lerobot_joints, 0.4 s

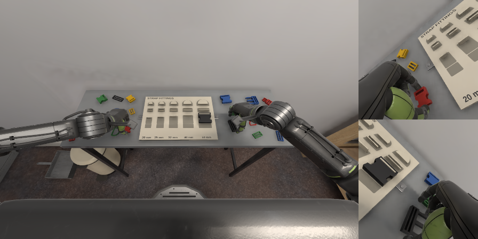R joints 13 53 -28 127 34 -72 37, 414 -237 41, -1 1 -100, 98 18 -1, 48, tips 15 4 124, 15 89 125, 6 44 74, -10 40 66, -21 39 60. L joints 61 65 -91 131 25 -68 81, 393 224 31, -1 -1 -100, -100 0 1, 17, tips 15 -24 124, 15 -68 125, 6 -43 71, -10 -41 63, -21 -39 57. Torso joints 413. Base. Head 0 57. Camera 91 0 568, 54 0 -84, 0 -100 0
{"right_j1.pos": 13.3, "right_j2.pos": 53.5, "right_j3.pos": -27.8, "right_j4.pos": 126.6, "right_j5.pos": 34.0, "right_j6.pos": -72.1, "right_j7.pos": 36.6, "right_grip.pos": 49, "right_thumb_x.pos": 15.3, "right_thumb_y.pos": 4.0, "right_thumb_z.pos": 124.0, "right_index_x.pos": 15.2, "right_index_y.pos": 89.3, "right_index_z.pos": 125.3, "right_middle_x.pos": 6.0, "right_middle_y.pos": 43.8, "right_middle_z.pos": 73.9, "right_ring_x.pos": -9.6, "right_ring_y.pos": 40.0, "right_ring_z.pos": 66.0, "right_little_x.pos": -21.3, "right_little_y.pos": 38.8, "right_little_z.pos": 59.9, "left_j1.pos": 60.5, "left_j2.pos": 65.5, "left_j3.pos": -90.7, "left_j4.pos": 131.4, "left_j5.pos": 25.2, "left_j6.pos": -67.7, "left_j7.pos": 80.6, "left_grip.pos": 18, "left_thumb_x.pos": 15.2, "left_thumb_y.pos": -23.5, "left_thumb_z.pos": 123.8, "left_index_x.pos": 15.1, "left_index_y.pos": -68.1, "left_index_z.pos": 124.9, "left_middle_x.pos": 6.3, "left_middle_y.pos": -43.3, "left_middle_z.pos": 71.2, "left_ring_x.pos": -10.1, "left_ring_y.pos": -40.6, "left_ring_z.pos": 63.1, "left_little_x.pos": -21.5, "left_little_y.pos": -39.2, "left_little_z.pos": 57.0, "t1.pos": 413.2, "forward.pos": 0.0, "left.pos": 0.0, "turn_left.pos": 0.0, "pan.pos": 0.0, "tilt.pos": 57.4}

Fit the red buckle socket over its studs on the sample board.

{"right_j1.pos": 13.2, "right_j2.pos": 53.5, "right_j3.pos": -27.9, "right_j4.pos": 126.6, "right_j5.pos": 33.9, "right_j6.pos": -72.0, "right_j7.pos": 36.6, "right_grip.pos": 49, "right_thumb_x.pos": 15.3, "right_thumb_y.pos": 4.1, "right_thumb_z.pos": 124.0, "right_index_x.pos": 15.4, "right_index_y.pos": 89.4, "right_index_z.pos": 124.8, "right_middle_x.pos": 6.0, "right_middle_y.pos": 43.8, "right_middle_z.pos": 74.0, "right_ring_x.pos": -9.6, "right_ring_y.pos": 40.0, "right_ring_z.pos": 66.0, "right_little_x.pos": -21.0, "right_little_y.pos": 38.8, "right_little_z.pos": 60.0, "left_j1.pos": 65.1, "left_j2.pos": 52.7, "left_j3.pos": -89.4, "left_j4.pos": 126.6, "left_j5.pos": 29.8, "left_j6.pos": -76.3, "left_j7.pos": 81.8, "left_grip.pos": 2, "left_thumb_x.pos": 17.1, "left_thumb_y.pos": -43.1, "left_thumb_z.pos": 119.2, "left_index_x.pos": 18.2, "left_index_y.pos": -50.2, "left_index_z.pos": 120.0, "left_middle_x.pos": 6.3, "left_middle_y.pos": -43.3, "left_middle_z.pos": 66.6, "left_ring_x.pos": -10.0, "left_ring_y.pos": -40.6, "left_ring_z.pos": 58.7, "left_little_x.pos": -20.9, "left_little_y.pos": -39.4, "left_little_z.pos": 54.0, "t1.pos": 413.8, "forward.pos": -0.1, "left.pos": -0.1, "turn_left.pos": 0.0, "pan.pos": 0.0, "tilt.pos": 57.4}
